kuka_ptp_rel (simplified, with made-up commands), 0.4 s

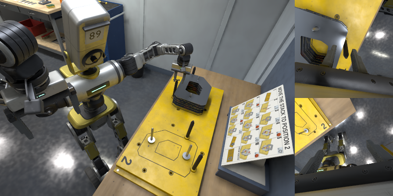R joints -12 147 50 81 146 -113 36, 332 -229 466, 0 0 -100, 0 -100 0, 110. L joints 115 110 -89 121 -83 115 -51, 234 468 180, 0 -1 -100, -90 -43 0, 38. Torso joints 423. Base. Camera 675 -241 814, -50 50 -70, 68 73 4

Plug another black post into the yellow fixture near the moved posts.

R: PTP_REL {A1 0.00, A2 -0.27, A3 -0.10, A4 0.70, A5 -0.08, A6 0.47, A7 0.19}
L: PTP_REL {A1 -4.09, A2 4.24, A3 3.20, A4 -0.04, A5 -1.10, A6 -0.45, A7 -9.12}
SET_torso({t1 2.8})
